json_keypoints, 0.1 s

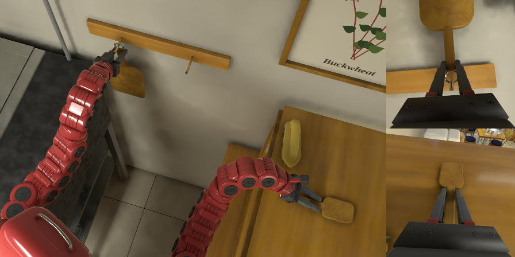R 549 -640 1385, 0 -81 -58, -100 0 0, 23. L 849 125 1463, 87 0 -50, 0 100 0, 24. Camera 65 -344 2834, 39 10 -92, 29 -96 2
{"right": {"points": [549.4, -542.3, 1455.2, 570.9, -639.7, 1385.0, 527.8, -639.7, 1385.0]}, "left": {"points": [745.1, 125.2, 1522.7, 849.0, 146.8, 1462.5, 849.0, 103.1, 1462.6]}}

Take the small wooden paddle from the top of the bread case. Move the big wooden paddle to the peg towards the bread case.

{"right": {"points": [549.7, -541.7, 1455.4, 559.6, -639.2, 1385.4, 539.6, -639.1, 1385.4]}, "left": {"points": [745.4, 125.8, 1523.4, 849.3, 135.7, 1463.3, 849.3, 115.7, 1463.4]}}
